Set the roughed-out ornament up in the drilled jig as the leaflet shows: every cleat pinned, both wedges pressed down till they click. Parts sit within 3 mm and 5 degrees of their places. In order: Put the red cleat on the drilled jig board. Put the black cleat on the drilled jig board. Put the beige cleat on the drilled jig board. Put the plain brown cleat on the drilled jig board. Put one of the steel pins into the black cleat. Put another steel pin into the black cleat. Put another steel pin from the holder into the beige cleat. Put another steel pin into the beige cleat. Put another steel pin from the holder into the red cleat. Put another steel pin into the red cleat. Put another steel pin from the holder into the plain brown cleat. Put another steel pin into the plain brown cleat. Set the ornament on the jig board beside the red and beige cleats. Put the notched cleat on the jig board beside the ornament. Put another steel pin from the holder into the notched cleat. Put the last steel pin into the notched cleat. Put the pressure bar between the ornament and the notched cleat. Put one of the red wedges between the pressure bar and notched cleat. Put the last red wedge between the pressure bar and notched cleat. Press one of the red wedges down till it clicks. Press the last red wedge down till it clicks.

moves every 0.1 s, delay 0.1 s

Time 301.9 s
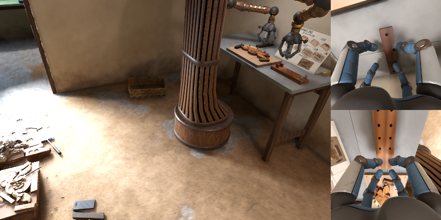C535 R735667668500600500408500538033t500474679i526500678m500526679r474500679e708554576 L752688813499600499415500553081t500552679i547500678m500452679r452500679e653606845

L504507508501492499500
L501503503
hold
hold
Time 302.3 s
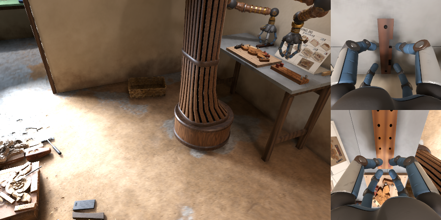C535 R735667668500600500408500538033t500474679i526500678m500526679r474500679e708554576 L755691817499600500408499539080t500550679i549500679m500450679r450500679e654607843

hold
hold
hold
L499499499
hold
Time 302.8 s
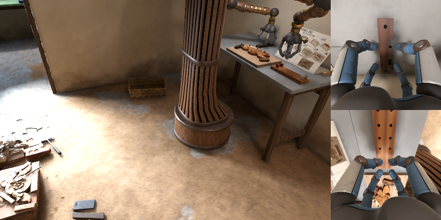C535 R735667668500600500408500538033t500474679i526500678m500526679r474500679e708554576 L755691817500600500408500540080t500550679i549500679m500450679r450500679e654607843

hold
hold
L498505501500499500500t500495500i496500500m500506500r505500500
L497511501
